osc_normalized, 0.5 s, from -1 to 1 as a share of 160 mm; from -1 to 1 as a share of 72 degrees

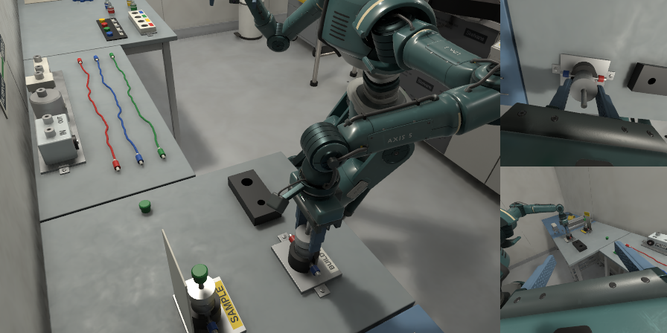R 403 -92 307, 11 98 -17, 99 -10 4, 110. L 295 589 90, 0 0 -100, 28 -96 0, 45. Base. Camera 453 1041 650, -8 -76 -65, -100 8 2

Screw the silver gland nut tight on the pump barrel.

[0.000, 0.000, 0.000, 0.000, 0.000, 0.000, -1.00, -0.002, 0.003, -0.001, 0.000, 0.000, 0.000, -0.01, 0.000, 0.000, 0.000]
